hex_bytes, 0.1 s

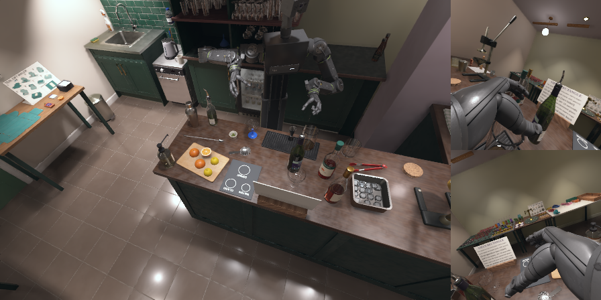R 22 701 954, 60 50 -63, -72 -1 -69, 81, tips 13 -10 103, 18 89 104, 3 90 105, -11 90 102, -24 88 86. L 398 869 931, -66 39 -64, -62 20 76, 58, tips 13 -4 105, 20 -74 106, 5 -75 105, -8 -34 56, -17 -33 50. Base. Camera 1141, -8 79 61, 99 10 0

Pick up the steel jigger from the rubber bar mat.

8008008008008008000008008008008008008008008008008008008008008008006F38C28468927E3762484800800800800800800800800800800800800800800800800800800
